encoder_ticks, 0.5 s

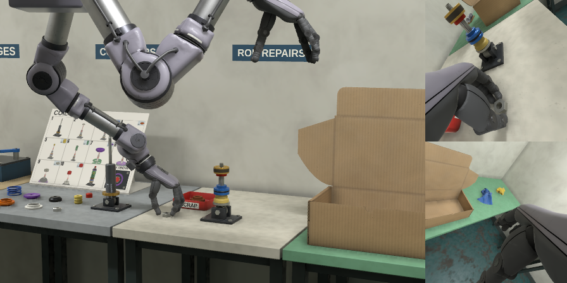R joints 23 16 126 -163 111 -170, 479 -199 1262, 0 0 -100, 100 0 0, 96, tips 15 -12 123, 26 105 124, 5 106 125, -16 106 122, -40 102 103. L joints -25 19 81 40 -21 -27, 257 388 797, 0 0 -100, -99 14 0, 27, tips 15 -25 124, 22 -67 125, 5 -68 125, -13 -68 121, -32 -68 109. Torso joints 768. Base. Camera 182 -1601 1286, 11 98 -14, 99 -11 0
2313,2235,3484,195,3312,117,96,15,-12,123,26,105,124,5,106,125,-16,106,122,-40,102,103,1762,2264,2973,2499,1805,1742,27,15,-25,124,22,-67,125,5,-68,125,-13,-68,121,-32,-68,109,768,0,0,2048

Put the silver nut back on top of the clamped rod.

2314,2235,3484,195,3312,117,96,15,-12,123,26,105,124,5,106,125,-16,106,122,-40,102,103,1763,2262,2969,2495,1809,1748,6,16,-37,121,22,-61,124,5,-62,124,-11,-59,121,-31,-60,109,768,0,0,2048
